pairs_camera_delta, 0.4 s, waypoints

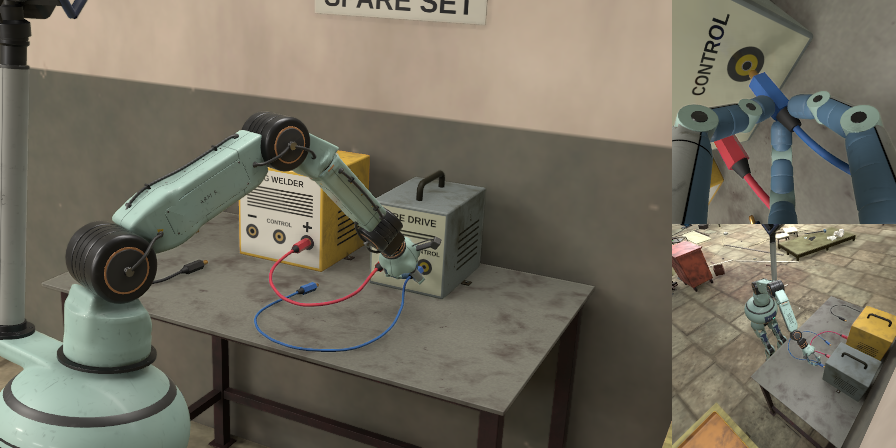R 178 117 2055, 34 43 84, -34 88 -32, 13, tips 0 -17 145, 13 5 145, -12 4 145. Camera 840, 2 -95 -32

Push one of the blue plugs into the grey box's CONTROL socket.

position x=+5 y=-1 z=+10 rotation rx=+0.6 ry=+0.1 rz=-0.5 grip=-13 thumb thumb_x=+0 thumb_y=+6 thumb_z=-3 index index_x=-15 index_y=-4 index_z=-8 middle middle_x=+14 middle_y=-5 middle_z=-8
